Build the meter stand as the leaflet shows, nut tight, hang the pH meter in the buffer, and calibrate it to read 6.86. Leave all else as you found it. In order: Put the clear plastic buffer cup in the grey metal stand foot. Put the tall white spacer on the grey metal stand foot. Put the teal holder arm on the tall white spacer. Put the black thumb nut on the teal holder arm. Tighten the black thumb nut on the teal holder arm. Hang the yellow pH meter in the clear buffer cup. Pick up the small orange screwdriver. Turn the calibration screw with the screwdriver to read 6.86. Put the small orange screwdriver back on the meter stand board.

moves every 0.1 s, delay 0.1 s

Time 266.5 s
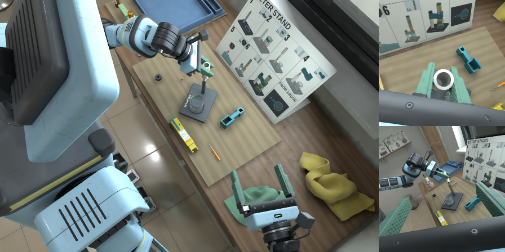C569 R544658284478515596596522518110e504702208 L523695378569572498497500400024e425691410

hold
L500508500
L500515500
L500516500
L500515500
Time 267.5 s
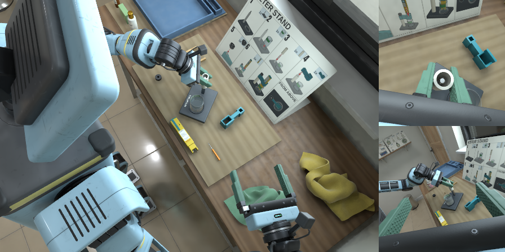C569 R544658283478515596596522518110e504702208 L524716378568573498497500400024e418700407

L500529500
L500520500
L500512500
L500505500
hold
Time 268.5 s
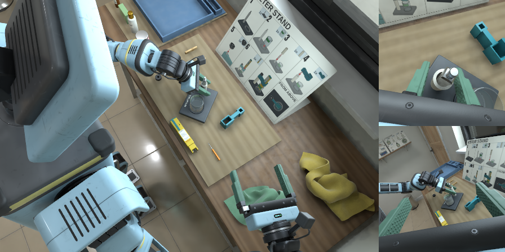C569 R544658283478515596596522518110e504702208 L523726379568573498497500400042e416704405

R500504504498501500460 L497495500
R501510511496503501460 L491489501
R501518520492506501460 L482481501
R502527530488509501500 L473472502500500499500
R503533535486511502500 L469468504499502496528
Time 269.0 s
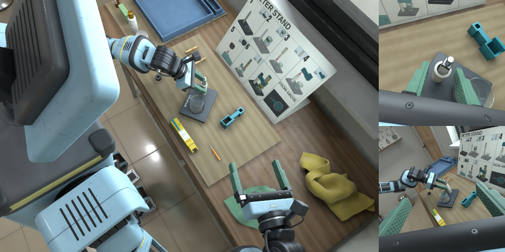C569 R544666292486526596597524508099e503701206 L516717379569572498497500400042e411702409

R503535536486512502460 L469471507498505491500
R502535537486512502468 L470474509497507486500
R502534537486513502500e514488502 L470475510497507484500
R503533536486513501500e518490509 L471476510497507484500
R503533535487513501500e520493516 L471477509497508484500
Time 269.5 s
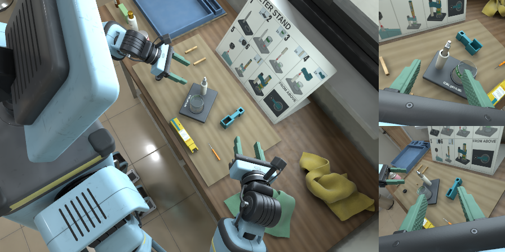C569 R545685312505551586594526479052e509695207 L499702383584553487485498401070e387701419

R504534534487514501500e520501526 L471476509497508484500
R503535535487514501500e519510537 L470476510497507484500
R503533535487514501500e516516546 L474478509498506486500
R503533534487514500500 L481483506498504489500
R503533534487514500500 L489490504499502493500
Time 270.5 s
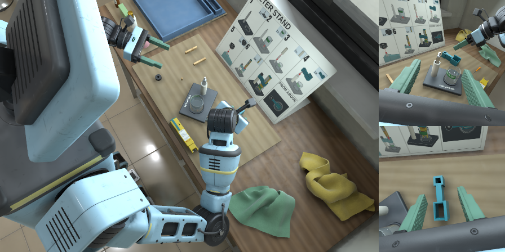C569 R548721350540582542569503427052e518707257 L483689388593525474473500404070e359690423

R501512512495506500500e505492517
hold
R499501500500500500500 L500500499
hold
hold
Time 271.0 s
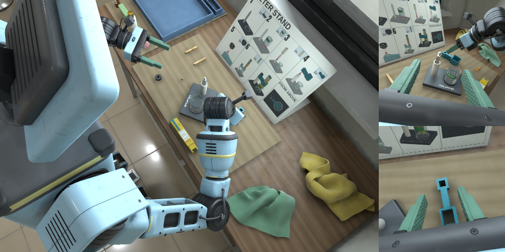C569 R548724353543583536565499424052e520705261 L483689388593525474473500404070e359690423

R503505502
R506511504
R509517506
R511521508500500500487
R511521508
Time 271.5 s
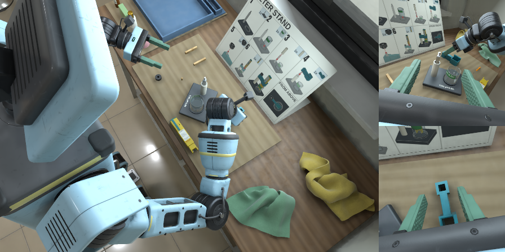C569 R551731356543583536565499424051e519706262 L483689388593525474473500404070e359690423

R509517507
R507514506
R505511505e503497501
R503506502
R502501500
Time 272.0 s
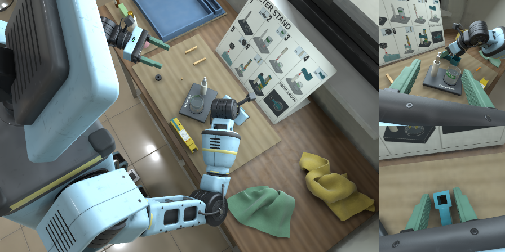C569 R555738359543583536565499424039e519705264 L483689388593525474473500404070e359690423

hold
R500500500500500500461
hold
hold
hold
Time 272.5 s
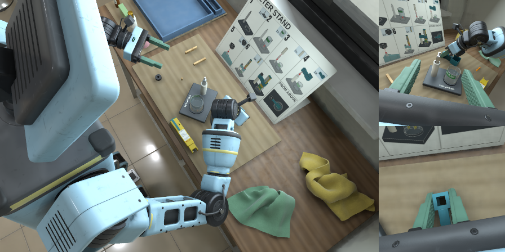C569 R555738359543583536565499424022e519705264 L483689388593525474473500404070e359690423

hold
hold
hold
hold
R500491500
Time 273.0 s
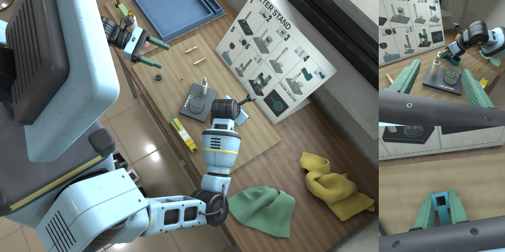C569 R555738359543583536565499424022e519705264 L483689388593525474473500404070e359690423

R500480500
R497466502500497500500
R493457504499493501500
R489450507499491501500
R485451509500489501500
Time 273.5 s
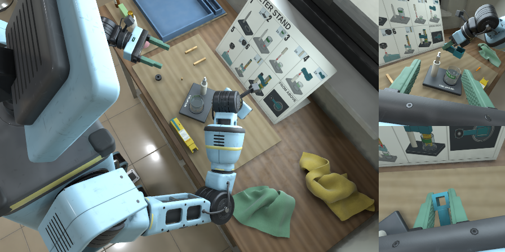C569 R552718360539583539571499430022e524699266 L483689388593525474473500404070e359690423

R477457514500487500500
R469466518499486500500
R461481523499486500500
R456494526500487500500
R454500527501488500500
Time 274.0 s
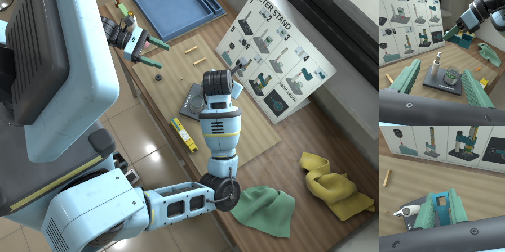C569 R534704371528584547587499450022e525693277 L483689388593525474473500404070e359690423

R457499525501489500500
R466499519501492500500
R478500512501495500500
R489501506500497501500
hold
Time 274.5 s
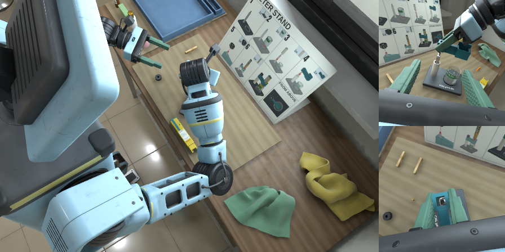C569 R518704380522583551593499462022e521694285 L483689388593525474473500404070e359690423

hold
R501506500e496506498
R501512500
R500513500
R501512499500501500500
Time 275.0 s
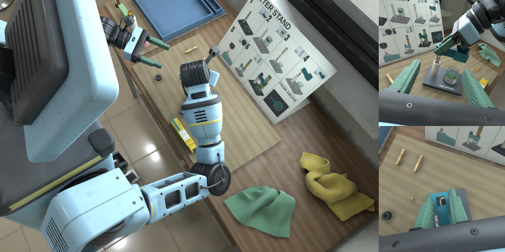C569 R518707380521583551593500462022e520696284 L483689388593525474473500404070e359690423

R501511499
R500511500
R500513500
R500514500
R500512500
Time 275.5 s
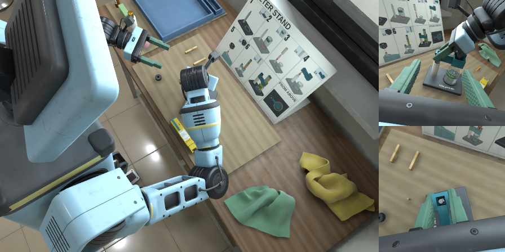C569 R518714380521583551592500461022e518699282 L483689388593525474473500404070e359690423

R500508500
R500504500
hold
hold
R500501500500500500518
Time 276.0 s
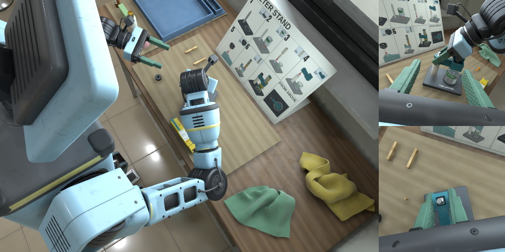C569 R518716380522583551592500462022e518700281 L483689388593525474473500404070e359690423

hold
hold
hold
R499496498 L499504501499500501482
R498490494 L498513502498499504500
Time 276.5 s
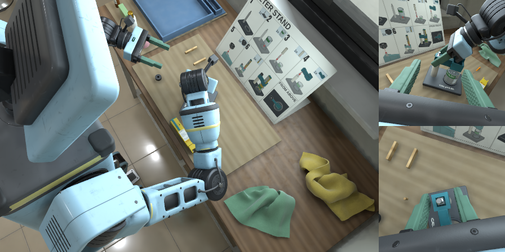C569 R518716379521583551592500462040e518700281 L483690388593526473473499404068e359690423

R497481489 L497519504496497508500
R495472483501499500500 L497522504493496512500
R501469478503498499500 L497521504491495514500
R512472474506496498500 L497519504491494515500e506500502
R521480471508494498500 L497516504492493515500
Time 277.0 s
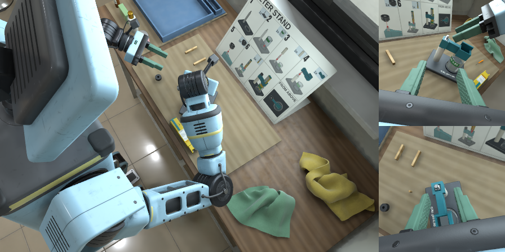C569 R519702369521580556594500465040e523697273 L481701391587542476483481403052e360691423

R526490468508494497500 L497514503492492515500
R526499468508495497500 L497513503493491514500
R524507470509495497500 L497512503494491514500
R519511477508495497500 L497511503494491514500
R513512486505497498500 L497510502494490514500
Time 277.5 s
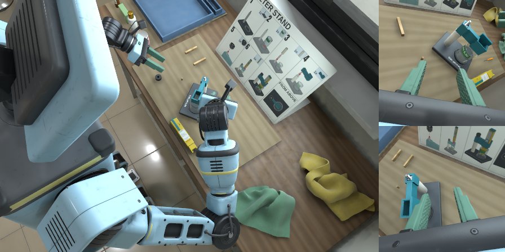C569 R532702353518569570597500475040e524699245 L479708392577562482506466406052e366694423

R506509493503498499500 L497509503494489514500
L497509503494489514500
L497509503494489513500
L497509502495489513500
L497508501495490514500
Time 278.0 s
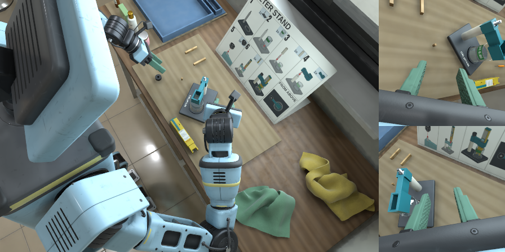C569 R533705351517567572597500476040e523699241 L478713393562578489535460415052e375696423

R501500500 L496508502495489514500
L496508502495489514500
R500500500 L497508502495489513500
L497508502496488513500
L496507501497488513500
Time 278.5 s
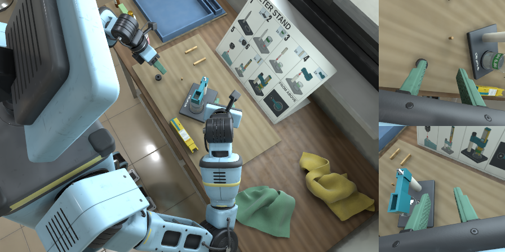C569 R534705351518567572597500476040e523699241 L476718395542590492562465430052e385697422

L496506501498487513500
L496506502499487512500
L496506502499487512500e517497499
L496505502500487512500e517490503
L497505502501487512500e516483507
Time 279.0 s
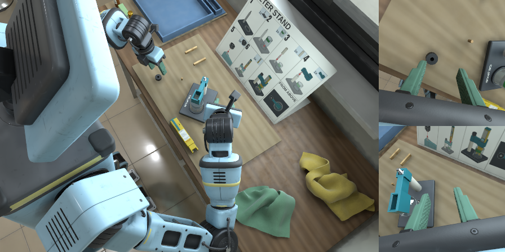C569 R534705351517567572597500476040e523699241 L473721395521598497584480449052e394695422

L497505501501487512500e516480508
L496504501500487512500e515482506
L496504501500488511500e513485504
L497503501501491507500e510489503
hold
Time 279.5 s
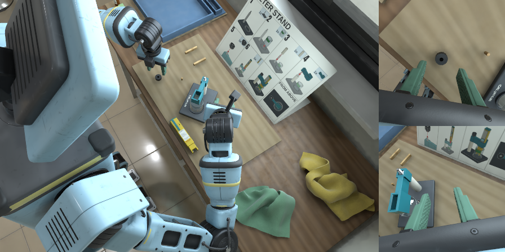C569 R534705351517567572597500476040e523699241 L472723396502600500595499470052e402686425

L500500501500499501500
hold
L500500500
L500505499
L501511500e498495502
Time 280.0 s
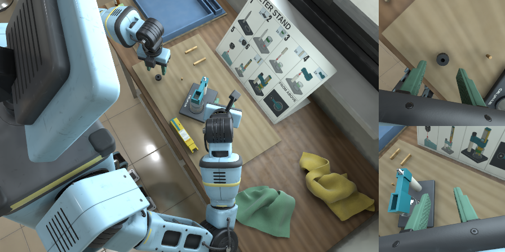C569 R534705351517567572597500476040e523699241 L472724396501600500596499471052e402686425

L501518500e498495503
L501523500
L500525499499500500490
L501519499
L500512500
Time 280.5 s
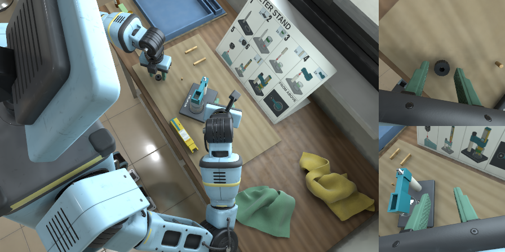C569 R534705351517567572597500476040e523699241 L472735396501600500596499471042e401687425

L500506500
hold
hold
L500500500500500500460
L500500500500500500460
L500500500500500500460
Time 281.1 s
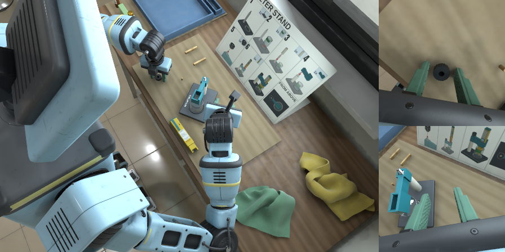C569 R534705351517567572597500476040e523699241 L472737396501600500596499471034e401688424

hold
hold
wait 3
L500491500
L501481500
L505468502500497500500
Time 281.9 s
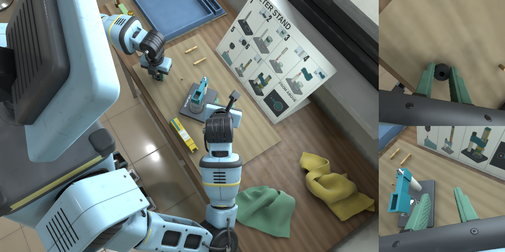C569 R534705351517567572597500476040e523699241 L472734396501600500596499471025e401687425

L511458503500493500500e515476505
L516453503500491501500e520461508
L519454504500490501500e522458507
L526458503500489500500e526460501
L534464501500488500500e531469493
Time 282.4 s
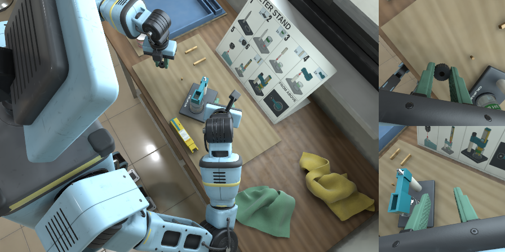C569 R534705351517567572597500476040e523699241 L480711398501600500599499485025e412668427

L543477496500488500500e538481484
L548493490500488500500
L549499483500489499500
L546499477501489499500
L540501471501489499500
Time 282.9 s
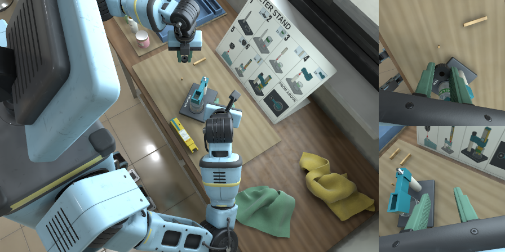C569 R534705351518567572597500476040e523699241 L505703392500600499600500508025e435661414

L535501467500490499500
L524500472500493499500
L513500480500495499500
L505501490
L501501497
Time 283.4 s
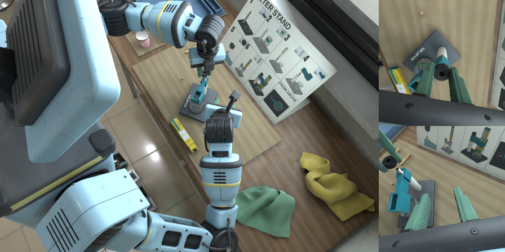C569 R534705351517567572597500476040e523699241 L518703378501600499597499522025e446660402

hold
hold
hold
L500502500
L500504500
L500506499
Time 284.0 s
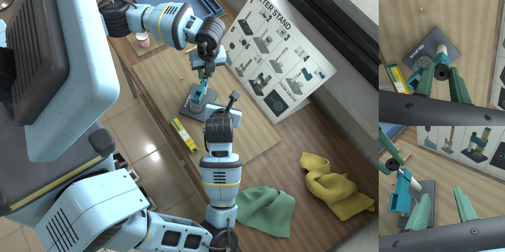C569 R534705351517567572597500476040e523699241 L518704378501600499597499522025e446661402

L500506499
L500505500
L500505500
L500505500
L500505500
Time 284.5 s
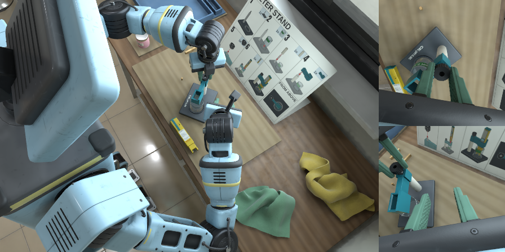C569 R534705351517567572597500476040e523699241 L518706378501600499597499522025e445662402

hold
L500500500
hold
hold
hold
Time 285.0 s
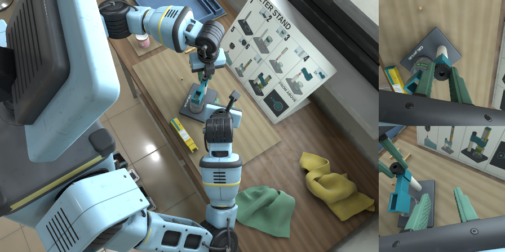C569 R534705351517567572597500476040e523699241 L518707378501600499597499522025e445662402

hold
hold
L500500500500521499500
L500500500500543499500
L500500500500550500500
L500500500500550499500
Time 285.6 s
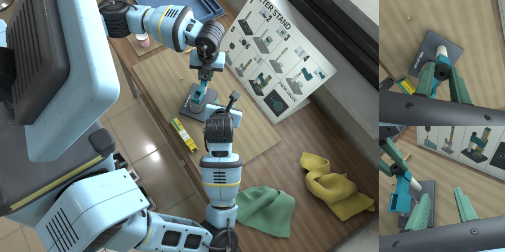C569 R534705351517567572597500476040e523699241 L518707378501600499596499472025e445661402

L500500500500550499500
L500500500500550499500
L500500500500551499500
L500500500500551499500
L500500500500550499500
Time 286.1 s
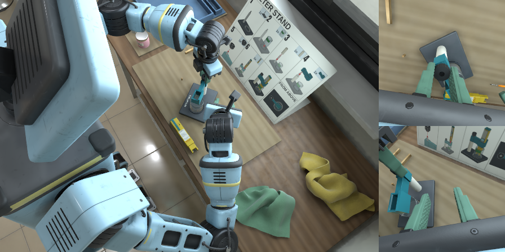C569 R534705351517567572597500476040e523699241 L519707378501600499531499405025e445659403

L499500500500550499500
L499500500500550499500
L499500500500550500500
L499500500500550500500
L499500500500551500500
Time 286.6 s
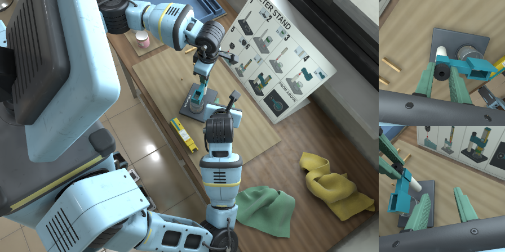C569 R534705351517567572597500476040e523699241 L519707378501600499440500420025e445657403

L499500500500551500500
L499500500500550500500
L499500500500550500500
L500500500500550499500
L500500500500550499500
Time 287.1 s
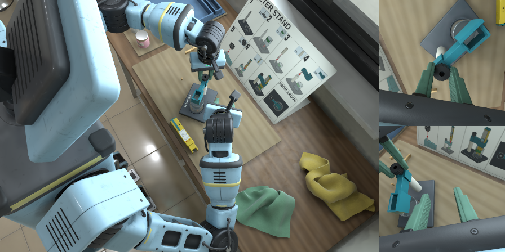C569 R534705351517567572597500476040e523699241 L519707378501600499400501503025e445656403

L500500500500550499500
L500500500500550499500
L500500500500550499500
L500500500500551499500
L500500500500550499500
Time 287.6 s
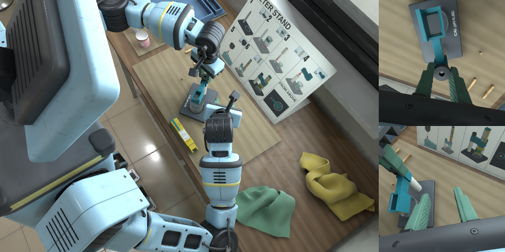C569 R534705351517567572597500476040e523699241 L518707378501600499446501584025e445655403

L500500500500550499500
L500500500500547499500
L500500500500529499500
hold
L500500500500502500500
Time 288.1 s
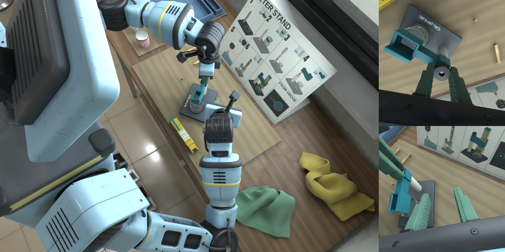C569 R534705351517567572597500476040e523699241 L519707378502600499507501600025e445654404

hold
hold
L500500500500500500510
L500500500500500500509
hold
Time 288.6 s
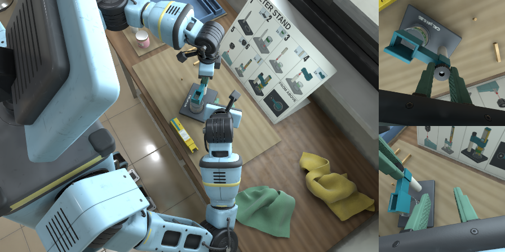C569 R534705351517567572597500476040e523699241 L519707378502600499508500600034e445654404

hold
L500500500500496500500
L500500500500477500500
L500500500500458500500
L500501500499450500500
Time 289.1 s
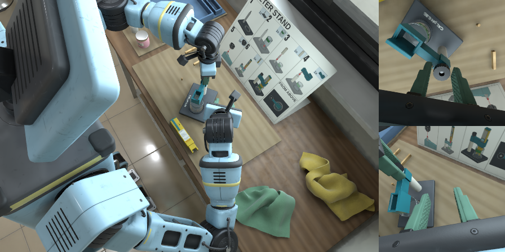C569 R534705351517567572597500476040e523699241 L519707378502600500474501597034e445654404

L500501500499448500500
L500500501500448501500
L500499500500448501500
L500500500500448500500
L500500500500448500500e499506500
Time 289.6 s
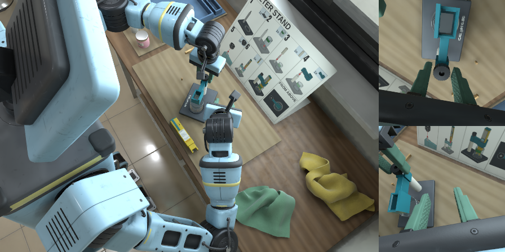C569 R534705351517567572597500476040e523699241 L518707378501600499405501531034e445655403

L500500500500448500500
L500500499500448500500
L500500499500448500500
L500500500499448500500
L500500500499448500500
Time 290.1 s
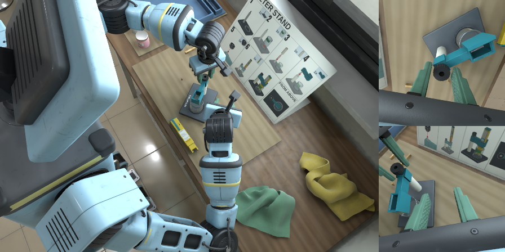C569 R534705351517567572597500476040e523699241 L518707378501600499423500437034e445657403

L500500500500447500500
L500500500500448501500
L500500500500448501500
L500500500500448500500
L500500500500448500500
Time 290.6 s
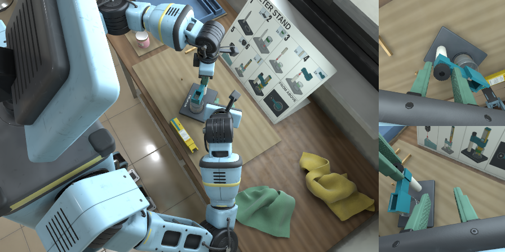C569 R534705351517567572597500476040e523699241 L519707378501600499512498401034e445659403

L500500500500448500500
L500500500500448500500
L500500500500448501500
L500500500500448501500
L500500500500448500500
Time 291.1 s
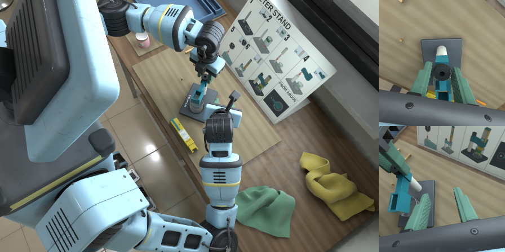C569 R534705351517567572597500476040e523699241 L518707378501600499590498456034e445660403

L500500500500448500500
L500500500500448500500
L500500499500448500500
L500500500499448500500
L500500500499451500500
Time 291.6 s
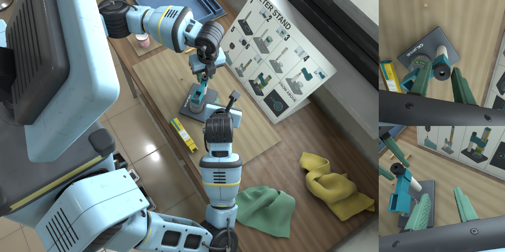C569 R534705351517567572597500476040e523699241 L518707378502600499585499552034e445662402

L500500500500470501500
hold
L500500500500499500500
L500500500500500500466
hold
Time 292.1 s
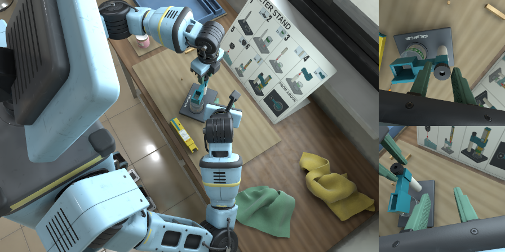C569 R534705351517567572597500476040e523699241 L518707378501600499568500573034e445663402

L500500500
hold
L499500500500504500500
L499501500500523500500
L499501500500542500500
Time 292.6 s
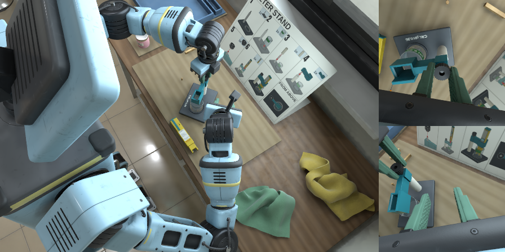C569 R534705351517567572597500476040e523699241 L519707378502600499573499568024e445663402

L500501500500551500500
L500501500500552500500
L500501500500552499500
L500501500500552499500
L500501500500553500500
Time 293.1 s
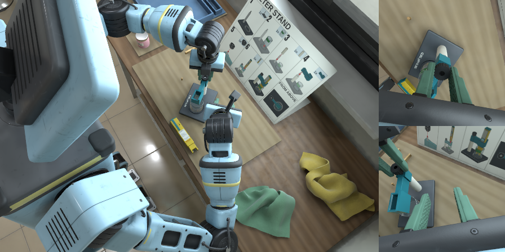C569 R534705351517567572597500476040e523699241 L518707378501600499595498469024e445660403

L500501500500552499500
L500501500500552499500
L500501500500552499500
L500501500500553499500
L500501500500552499500
